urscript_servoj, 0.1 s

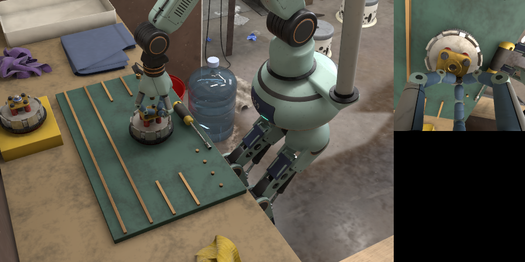R joints -4 19 107 -1 44 -162, 443 34 104, -1 0 -100, -98 22 1, 15, tips 0 -16 133, 13 8 132, -14 7 132. Torso joints 228. Base. Camera 785 989 940, -33 -67 -67, -90 44 0
servoj([-0.0751, 0.3380, 1.8732, -0.0191, 0.7670, -2.8313])
rq_move(229)
set_thumb([0.000, -0.016, 0.133])
set_index([0.013, 0.008, 0.132])
set_middle([-0.014, 0.007, 0.132])
set_torso([0.228])
set_base([0.000, 0.000, 0.0000])

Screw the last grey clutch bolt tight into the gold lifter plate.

servoj([-0.0751, 0.3381, 1.8731, -0.0190, 0.7670, -2.8227])
rq_move(239)
set_thumb([0.000, -0.011, 0.133])
set_index([0.009, 0.006, 0.132])
set_middle([-0.010, 0.005, 0.132])
set_base([0.000, 0.000, 0.0001])
